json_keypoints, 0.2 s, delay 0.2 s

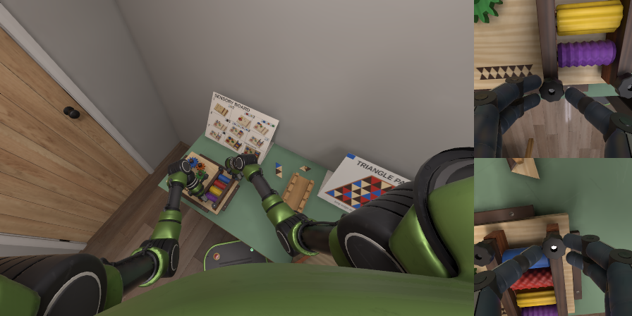R 506 -62 90, 0 -1 -100, -68 -73 1, 24, tips 0 -20 144, 12 19 145, -12 22 146. L 420 129 90, 1 1 -100, -77 -64 -1, 26, tips 0 22 145, 12 -21 147, -12 -21 147. Base. Camera 99 -11 1025, 48 -8 -88, -16 -99 0
{"right": {"points": [506.5, -61.0, 210.3, 521.1, -46.1, 90.1, 491.3, -78.3, 90.5], "thumb": [0.0, -20.5, 143.8], "index": [11.5, 19.3, 145.0], "middle": [-11.5, 21.8, 146.1]}, "left": {"points": [419.3, 128.2, 210.3, 402.3, 114.1, 90.1, 437.9, 144.0, 90.6], "thumb": [0.0, 22.3, 145.0], "index": [11.5, -21.3, 146.6], "middle": [-11.5, -21.3, 146.8]}, "base": [0.0, 0.0, 0.000]}

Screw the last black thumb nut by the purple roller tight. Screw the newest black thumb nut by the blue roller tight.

{"right": {"points": [505.8, -61.0, 217.3, 499.1, -39.3, 97.2, 512.4, -83.6, 97.4], "thumb": [0.0, -22.5, 144.7], "index": [11.5, 20.4, 145.3], "middle": [-11.5, 21.9, 146.1]}, "left": {"points": [421.1, 129.1, 217.0, 425.2, 105.7, 96.9, 417.4, 153.5, 97.1], "thumb": [0.0, 23.4, 145.0], "index": [11.5, -21.6, 146.5], "middle": [-11.5, -21.9, 146.8]}, "base": [0.1, 0.0, 0.000]}
